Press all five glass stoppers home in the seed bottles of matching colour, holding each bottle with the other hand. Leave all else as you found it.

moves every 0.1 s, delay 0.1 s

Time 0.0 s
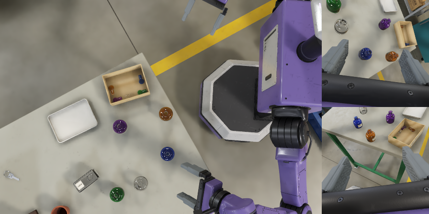C583 R523756351459550423411498546094e596745459 L510757227431563534510461592094e607781197

hold
L494503511499500499500
L483509528496499496500
L474513543494498495500
L470515550493497494500
L471515551493498494500
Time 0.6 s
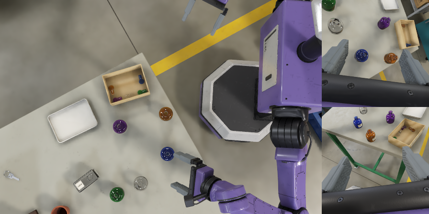C583 R523756351459550423411497546094e596745459 L502761240434569529506466594094e600772193

L471515550493498494500
L471515550493498494500
L471515550494498495500
L470515551494498495500
L470515552494498494500
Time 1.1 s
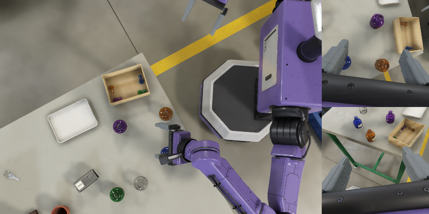C583 R523756351459550423411497546094e596745459 L490767261440578520500476597094e583753194

L470516553493498494500
L470516553493498494500
L469515553493498494500
L469514553494498494500e446476555
L469515553494498494500
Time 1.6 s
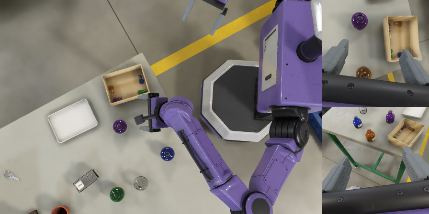C583 R523756351459550423411497546094e596745459 L476775284448585508495487599094e557731210

L469515553494498494500
L469515553493498494500
L469515553493498494500
L477511542495498496500
L487506524
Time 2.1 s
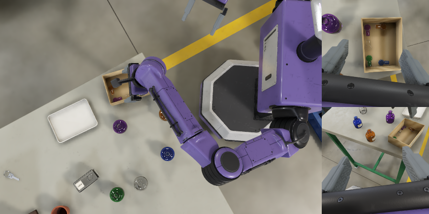C583 R523756351459550423411497546094e596745459 L462782308458591497490499600094e536726240

L496501508500500500500
hold
hold
L501503498500499500476
L508516490500494500500
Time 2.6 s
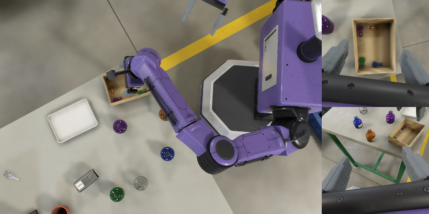C583 R523756351459550423411497546094e596745459 L460783312459591496490500599094e533726248

L516530478500489500460
L521540470500486501470
L521540470500485501500
L515528480
L507513491500495500500
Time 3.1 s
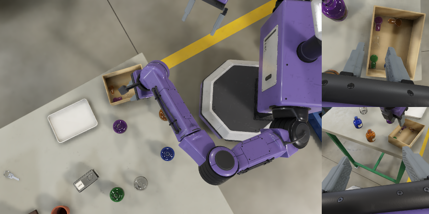C583 R523756351459550423411498546094e596745459 L468798301459591488471500596040e535730239

hold
hold
hold
L500507500
L500514500
L501520500
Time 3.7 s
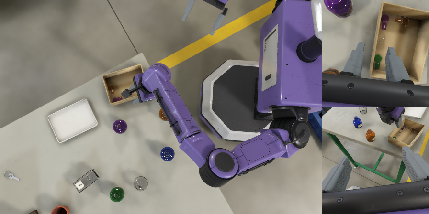C583 R523756351459550423411497546094e596745459 L468799300460591488470500595040e535730238

L501521500500499500500
L501520500
L500519500
L500513500
hold
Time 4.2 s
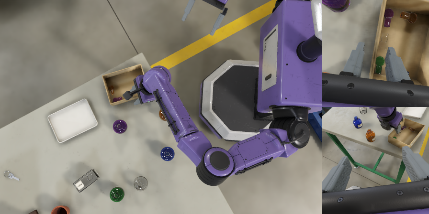C583 R523756351459550423411497546094e596745459 L468808301460591487469500595040e533734239

hold
L501500500500500500460
hold
hold
hold
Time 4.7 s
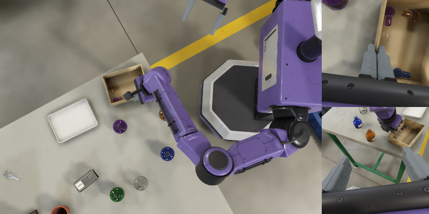C583 R523756351459550423411497546094e596745459 L469810301460591487469500595003e532735239

hold
hold
L509500497
L516500494
L515499494
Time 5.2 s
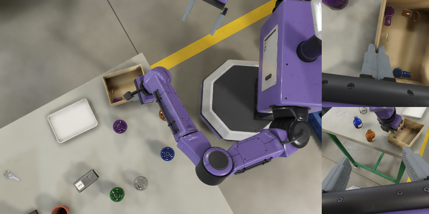C583 R523756351459550423411498546094e596745459 L469810300460591487469500595003e533735239

L508500497
hold
hold
hold
R482512497501502499500 L500500500500500500526
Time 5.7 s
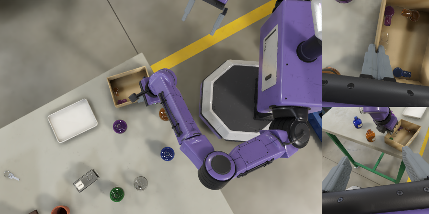C583 R523756351459550423411498546094e596745459 L473810299460591487469500595003e534734236

R464525495502503498490 L500498500
R451535493503504497500 L500492499
R448537493503505497488 L499484500
R449537493503505498500 L500476502500500499500
R450536493502505498500 L502474506501501496508
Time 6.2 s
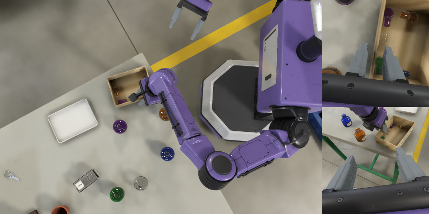C583 R508766349458553427413499549073e584737454 L473808299460591487469500595029e535733236

R450536494502505498500 L504483519504500487500
R452534494502505498500 L506496534507500478509
R466524496502504499500 L508504545509500471500
L509505547509500471500
L508502533507500480500
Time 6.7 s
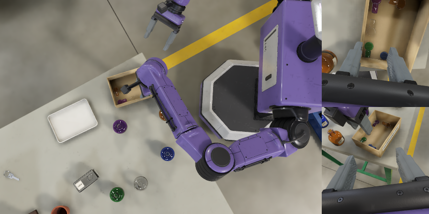C583 R487782346455557431416500555072e567734445 L475802309482598494469500595046e531733244

hold
L502499503502500498500
R500500499
hold
hold
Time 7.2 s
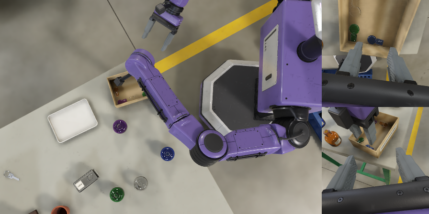C583 R486782346454557432417500556072e566733444 L477802318500600501469499595046e528736252

hold
hold
R500499500
hold
hold
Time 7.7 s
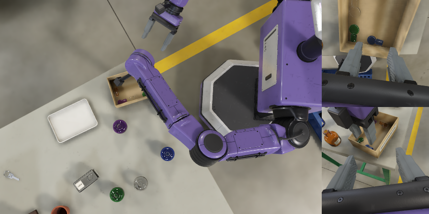C583 R486782346454557432417500556072e566733444 L477802318500600501469499595046e528736252

hold
hold
L500502499500501500500
L498503499
L498505499499502500500
L497505499499502500500
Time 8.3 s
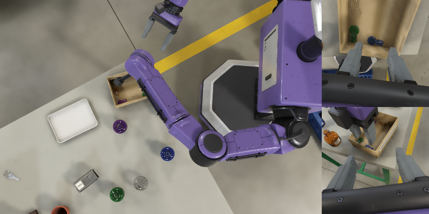C583 R486782346454557432417500556072e566733444 L477803318500600501470499595046e528736252

L498510499
L498516500500501500500
R500500500 L500522500
L500525500
L500521500
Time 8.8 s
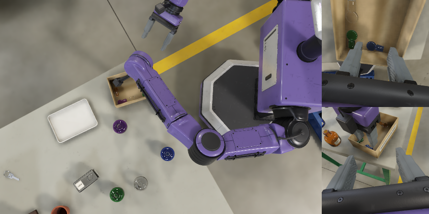C583 R486782346454557432417500556072e566733444 L476808317500600500472500596046e527739253

L500515500
L500508500
hold
hold
hold
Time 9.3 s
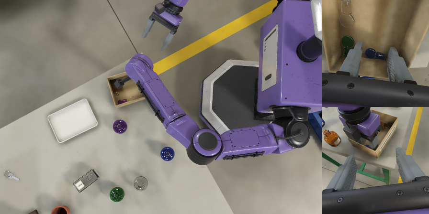C583 R486782346454557432417500556072e566734444 L476815317500600500472500596046e526742253

hold
L500501500
L500503500
L500504500
L500505500
L500504500
L500504500
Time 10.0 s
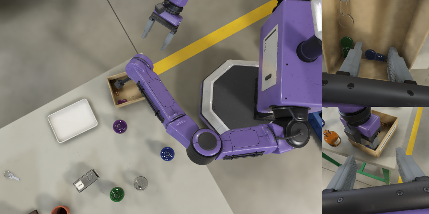C583 R486782346454557432417500556072e566734444 L476817317500600500472500596046e526743253

L500504500
L501504500
L500500500
hold
hold
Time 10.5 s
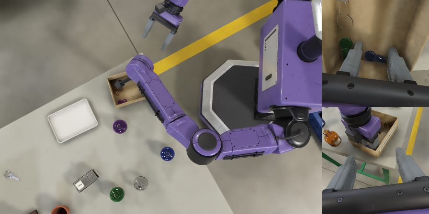C583 R486782346454557432417500556072e566734444 L476817317500600500472500596046e526744253

hold
hold
hold
L501500500
L501499500501500500487
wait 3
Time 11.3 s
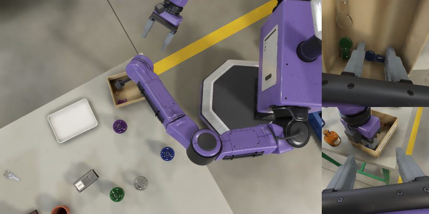C583 R486782346454557432417500556072e566734444 L476817317500600500472500596037e526743253

hold
hold
hold
hold
hold
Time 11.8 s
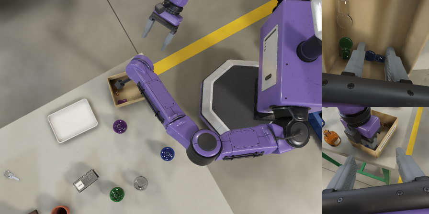C583 R486782346454557432417500556072e566734444 L476817317500600501472499596037e526743253

L500492500
L500482499
L498467498
L495458494499498500500
L488458481499493500500
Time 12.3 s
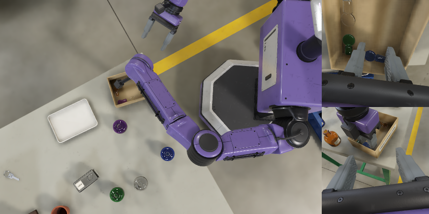C583 R486782346454557432417500556072e566734444 L475809317500600501472499596037e527739252

L483465465500486500500
L479475452500481499500
L478483446500479499500
L477491443500479500500
L476496442499479500500
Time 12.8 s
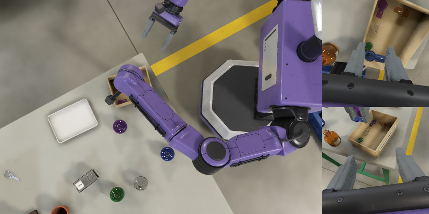C583 R486782346454557432417500556072e566734444 L468796301500600501452500588037e530734245

L476498442499479500500
L476500442499479500500
L476502442500479500500
L477505443500478500500
L478512446500478500500
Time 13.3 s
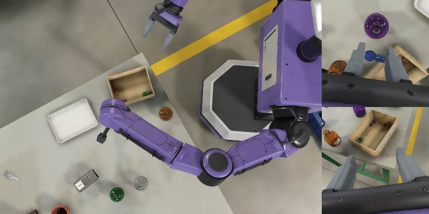C583 R486782346454557432417500556072e566734444 L457795275500600500426500567037e532736238

L479521450499479501500
L481530454499480501500
L483537461499482501500
L489539473500487500500
L493537486500492500500
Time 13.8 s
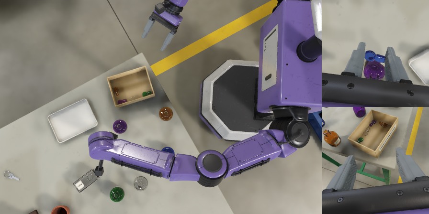C583 R486782346454557432417500556072e566734444 L448805252500600501408500539037e530745237

L497528495
L499519499
hold
hold
hold
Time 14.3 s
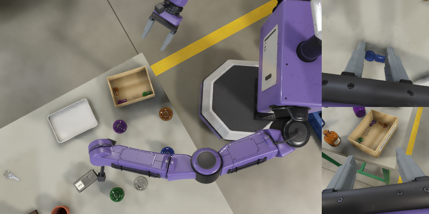C583 R486782346454557432417500556072e566734444 L446818248500600500405500532037e529751238

R503503479 L500500501500500500510
R506506458 L500499501500500500512
R508509442 L500493500
R508509441e475457444 L500486498500501501500
R510509441e473478451 L501482499501506503500
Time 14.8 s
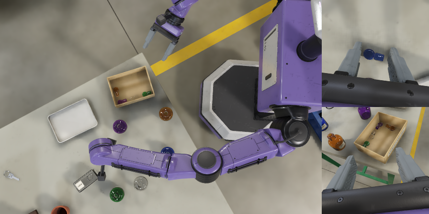C583 R487784334454557432417500556072e560726435 L446817248500600500405500532049e529751239

R511509442 L501483500502512507500
R509509441 L501488501502520512500
R507508441 L501494501502527517500
R508508439 L501498501502531520500
R509508439 L501498501501531521495
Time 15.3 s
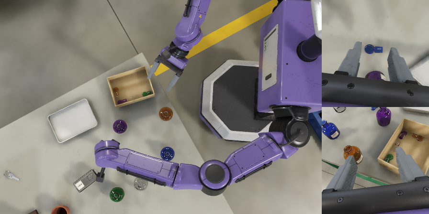C583 R492789307455558432417500556072e546725416 L446811248487599504416487553049e535746228

R509508440 L502498501498531521500
R509508441 L502498502496530522496
R509508441 L502498502494530523500
R509508440 L502498501493529524496
R509509439 L502498500491528524500
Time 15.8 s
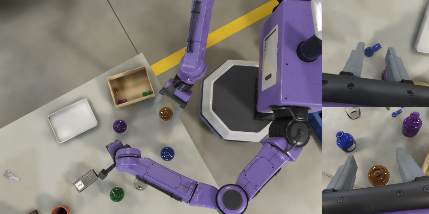C583 R496793279455558432417500556072e537732394 L447810249458590514460468586040e548749212

R508509440e501512442 L502498500490527524500
R508509440 L502497501488525525500
R508508443 L502497501487524526500
R507505460 L503496501485523526500
R503502481 L503497501484521526500
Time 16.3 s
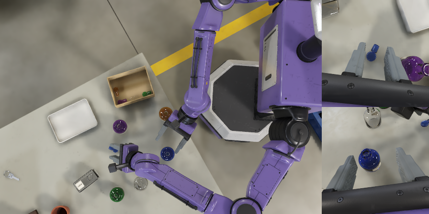C583 R500797252455558432417500555072e538738367 L448809249434571522511480597036e559753202

L503497502489514518500
L501498502495507509500
L500499501
R500500500
hold
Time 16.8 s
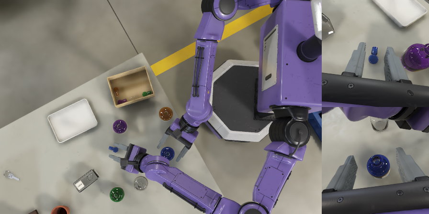C583 R501798247454557432417500556072e539740363 L449808249423557527533500594036e565756199

hold
hold
R498510498 L498506501
R497522496 L496512502
R495532493 L496516503
R494533492e498532492 L496514502
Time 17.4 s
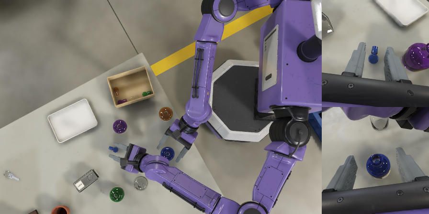C583 R500803246454557432417500556072e539744361 L448811250423557527533499594036e563756200

R495530492e499531493 L498512502
R497523495e499528497 L500510501
R499513497e500516499 L500506500
R500506499e500508501
Re500501499
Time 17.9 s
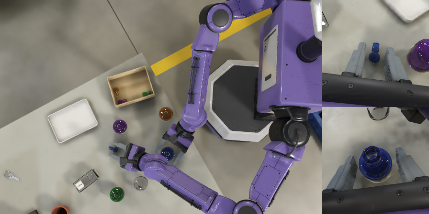C583 R498814243454557432417500556072e538755359 L447815250423557527533499594036e562758201

hold
hold
R500500500500500500460 L500500501500500500464
R500500500500500500460
R500500500500500500460
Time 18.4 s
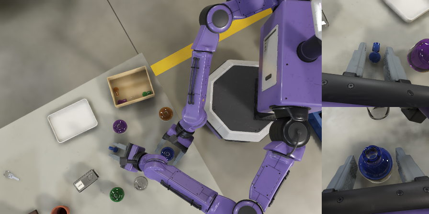C583 R498814243454557432417500556058e538755358 L447815250423557527533499595021e562757201

R500500501500500500490
R500500501500500500490 L500500500
R500500501500500500490
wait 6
R499500499
hold
hold
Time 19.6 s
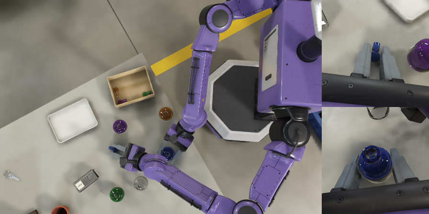C583 R498814243454557432417500556054e538755358 L447815250423557527533499594020e562757201

hold
L501488500501500500500
L503476500503498498500
L510473499511494494500
L517479498520490489500
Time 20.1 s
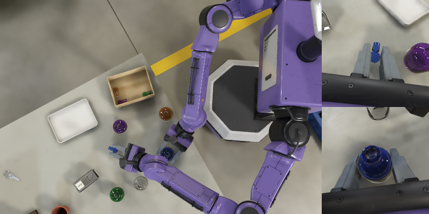C583 R498814243454557432417500556054e538755358 L448810250423558527531496595020e563756200

L522486497527486485500
L524488497529485483500
L526490497530483481500
L526491497529483480500
L526491497529482479500
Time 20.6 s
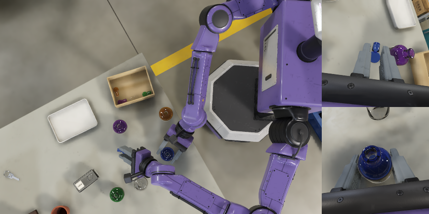C583 R498814243454557432417500556054e538755358 L460803248431563537499448586020e574756196

L526490496528482478500
L526490496527482478500
L526490496526481477500
L526491496526481476500
L526490496525481475500
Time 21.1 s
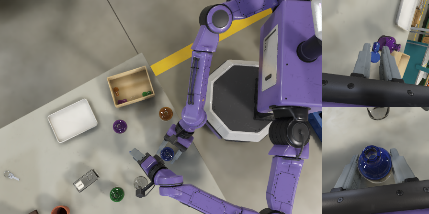C583 R498814243454557432417500556054e538755358 L472799246442567546455426550020e583758193

L526490496524481475500
L527490496523480474500
L527490496522480474500
L526490496521480473500
L526490496520480472500
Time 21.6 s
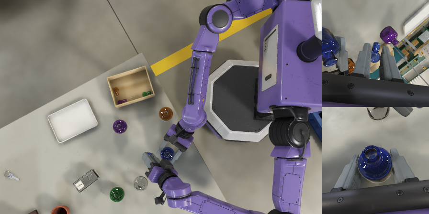C583 R498814243454557432417500556054e538755358 L483795245452569554422438509020e589760192

L526490496519479471500
L527490495518479471500
L526491495517480471500
L523495496515482474500
L519500497512485478500e509498499
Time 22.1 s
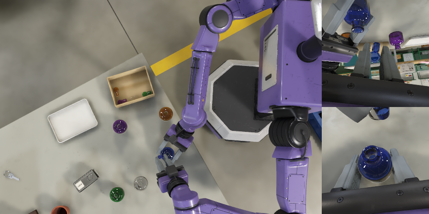C583 R498814243454557432417500556054e538755358 L495790242464571561407481468020e595762192

R500500500 L512509498507490485500e507498500
L506517499503495492500
L502514500
hold
hold
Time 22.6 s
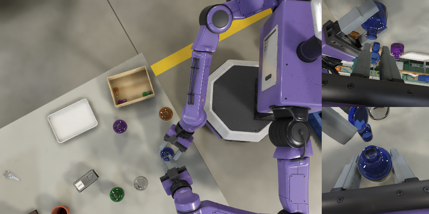C583 R498814243454557432417500556054e538755358 L499795242469571564410500456020e598762192

hold
L502502503502500499500
L504504506503500499500
L505505508503500499500
L504506507503500499500
L503507504
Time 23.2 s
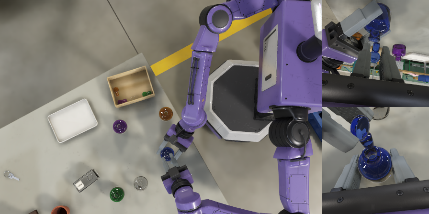C583 R498814243454557432417500556054e538755358 L500796244470569566410503456020e599762192

L501509502
L501509500
L500509500
L500509500
L500510500
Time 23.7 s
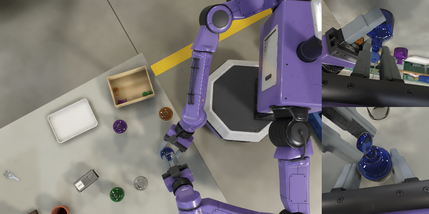C583 R498814243454557432417500556054e538755358 L501800244470568567410504456020e600763192

L500512500
L500512499
hold
hold
hold
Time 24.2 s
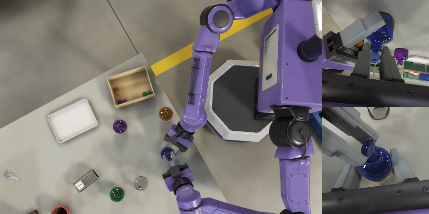C583 R498814243454557432417499556054e539755358 L501802245469567568410503456020e600763192

L500506498
L500501498498500498516
hold
L500500499
hold
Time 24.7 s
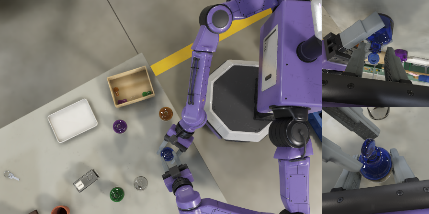C583 R498814243454557432417500556054e538755358 L501802244470568567410504456036e600763192

L500499501499500500500
hold
hold
hold
R500500500500500500519 L503488492
R500499500 L506477486499501501500
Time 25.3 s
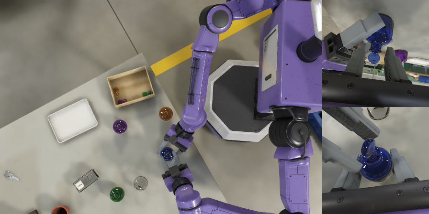C583 R498814243454557432417500556054e538755358 L501802244470568567410504456036e600763192

R501493501 L505472489496506505500
R503485503 L500476499491512509500
R504473506 L493481512486519514500
R505463509 L488484520483524517500
R506458512 L486488525482527518500
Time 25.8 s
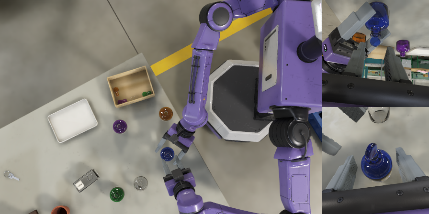C583 R499809244454557432417499556073e538752360 L501792242471572564406491468036e599762192

R507461517500499499500 L485489526482528518500
R507472531500497499500 L485492527482529518500
R506485546500495500483 L485494527483530517500
R506494558500494500500 L484497528483531516500
R507498563500493500480 L484499529483531516503
